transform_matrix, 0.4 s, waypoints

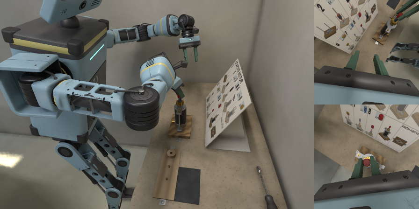R 459 35 205, 38 26 -89, 57 -82 0, 21. L 528 277 271, 12 -50 -86, -97 -22 0, 43. Base. Camera 455 -746 695, -11 81 -57, 99 8 -9
right matrix: 0.733 0.567 0.375 0.459 0.504 -0.824 0.260 0.035 0.456 -0.001 -0.890 0.205; gripper: 0.021
left matrix: 0.191 -0.975 0.118 0.528 -0.839 -0.224 -0.496 0.277 0.510 -0.004 -0.860 0.271; gripper: 0.043
base: 0.000 0.000 0.000

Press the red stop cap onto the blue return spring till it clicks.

right matrix: 0.733 0.567 0.375 0.458 0.506 -0.823 0.258 0.034 0.455 0.000 -0.891 0.205; gripper: 0.000
left matrix: 0.191 -0.974 0.118 0.528 -0.839 -0.225 -0.496 0.278 0.510 -0.004 -0.860 0.270
